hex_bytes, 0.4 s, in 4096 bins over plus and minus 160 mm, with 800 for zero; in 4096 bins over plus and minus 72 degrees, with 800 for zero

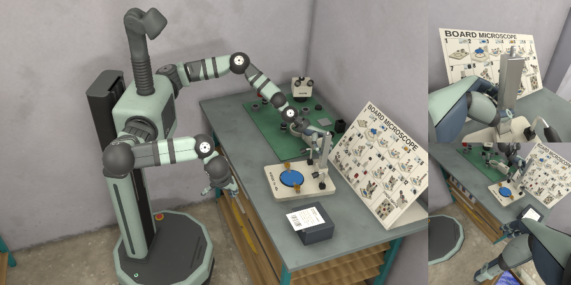R -26 955 899, -46 88 15, 82 35 44, 81, tips 13 -10 103, 18 89 104, 3 90 105, -11 90 102. L 396 1063 1205, 17 60 -78, -98 4 -19, 23, tips 14 -20 104, 17 -56 106, 4 -56 106, -10 -52 101. Base. Camera 1209, -2 64 77, 100 4 0

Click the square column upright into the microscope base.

8008008008008008000008008008008008008008008008008008008008027FD7A58008008008657F286D7FD8017827F78007817F87FF77A80C800800800
